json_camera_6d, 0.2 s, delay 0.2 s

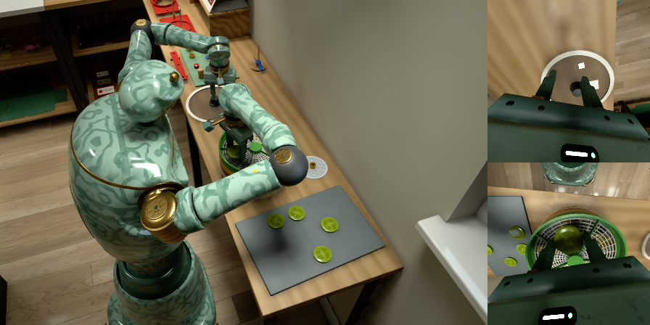R -24 -39 1280, 0 67 75, -60 -60 53, 54. L -85 -249 1559, 1 67 74, -99 -11 11, 46. Base. Camera 1107, 0 -67 -75
{"right": {"position": [-0.024, -0.039, 1.280], "rotation": [-0.803, 0.444, -0.398, -0.596, -0.599, 0.535], "gripper": 0.054}, "left": {"position": [-0.085, -0.249, 1.559], "rotation": [-0.153, 0.734, -0.662, -0.988, -0.109, 0.107], "gripper": 0.046}, "base": [0.000, 0.000, 0.000]}

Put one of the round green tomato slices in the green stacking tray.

{"right": {"position": [-0.023, -0.040, 1.281], "rotation": [-0.803, 0.447, -0.394, -0.596, -0.602, 0.531], "gripper": 0.053}, "left": {"position": [-0.115, -0.278, 1.634], "rotation": [-0.270, 0.719, -0.640, -0.963, -0.200, 0.182], "gripper": 0.046}, "base": [0.000, 0.000, 0.000]}
